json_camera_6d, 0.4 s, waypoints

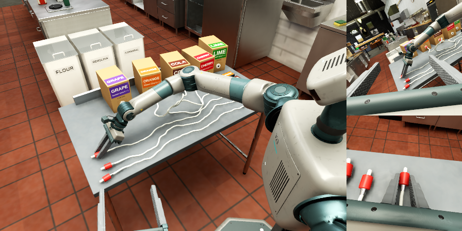R -359 183 1098, -58 78 25, -49 -57 66, 24. L -122 211 622, -26 -58 77, 94 4 35, 128. Base. Camera 881, -2 -75 -67
{"right": {"position": [-0.359, 0.183, 1.098], "rotation": [-0.651, -0.257, -0.714, -0.493, -0.572, 0.655], "gripper": 0.024}, "left": {"position": [-0.122, 0.211, 0.622], "rotation": [0.239, -0.810, -0.536, 0.936, 0.044, 0.350], "gripper": 0.128}, "base": [0.000, 0.000, 0.000]}

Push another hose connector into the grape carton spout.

{"right": {"position": [-0.353, 0.129, 1.086], "rotation": [-0.687, -0.338, -0.644, -0.380, -0.588, 0.714], "gripper": 0.000}, "left": {"position": [-0.122, 0.211, 0.622], "rotation": [0.240, -0.810, -0.536, 0.935, 0.044, 0.351], "gripper": 0.128}, "base": [0.000, 0.000, 0.000]}
